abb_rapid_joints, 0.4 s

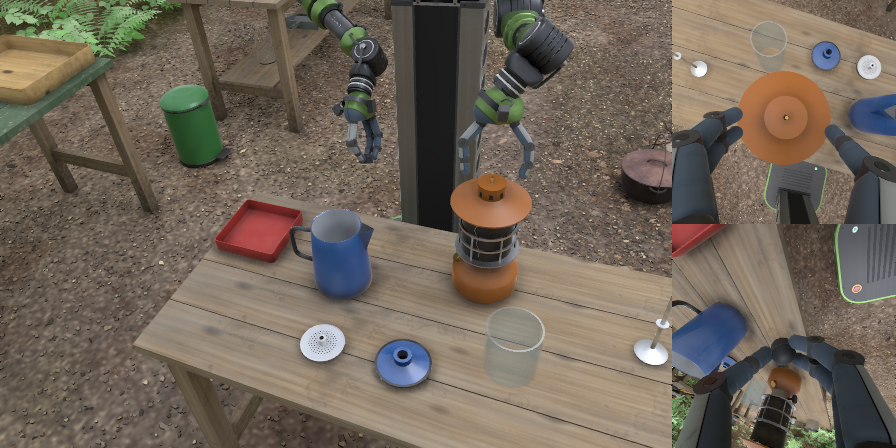R joints -50 -34 111 -62 -51 -78, 322 -82 174, 37 21 -91, -91 29 -30, 18, tips 0 -20 144, 12 14 146, -12 16 146. L joints 14 -9 119 42 -90 82, 487 242 305, 41 6 -91, 14 -99 0, 91, tips 0 55 146, 12 -53 146, -12 -53 147. Torso joints 821. Base. Camera 1415 343 1002, -67 -33 -66, -35 93 -11
T_ROB_R: MoveAbsJ [-50.1,-33.8,110.5,-61.8,-50.6,-77.7], vmax, fine, tool0;
T_ROB_R: g_MoveTo 17.9;
T_ROB_R: Set_thumb [0.0,-20.4,144.4];
T_ROB_R: Set_index [11.5,13.6,145.9];
T_ROB_R: Set_middle [-11.5,15.6,146.1];
T_ROB_L: MoveAbsJ [14.5,-9.0,118.9,42.5,-90.4,82.2], vmax, fine, tool0;
T_ROB_L: g_MoveTo 90.8;
T_ROB_L: Set_thumb [0.0,54.9,145.6];
T_ROB_L: Set_index [11.5,-52.7,146.4];
T_ROB_L: Set_middle [-11.5,-53.4,146.6];
Set_torso [821.1];
Set_base [0.0,0.0,0.0];

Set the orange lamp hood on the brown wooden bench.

T_ROB_R: g_MoveTo 2.9;
T_ROB_R: Set_thumb [0.0,-4.8,139.0];
T_ROB_R: Set_index [11.5,3.4,141.7];
T_ROB_R: Set_middle [-11.5,0.6,140.1];
T_ROB_L: MoveAbsJ [14.3,-8.1,113.7,42.5,-87.0,79.4], vmax, fine, tool0;
T_ROB_L: g_MoveTo 70.5;
T_ROB_L: Set_thumb [0.0,41.6,145.1];
T_ROB_L: Set_index [11.5,-40.5,146.4];
T_ROB_L: Set_middle [-11.5,-41.1,146.6];
